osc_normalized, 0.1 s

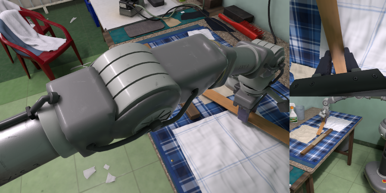R 671 -338 42, 14 -11 -98, -94 31 -17, 35. Camera 217 -297 544, 54 41 -73, 52 -85 -9

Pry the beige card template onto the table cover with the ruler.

[-0.025, 0.017, 0.002, 0.000, 0.000, 0.000, 1.00]
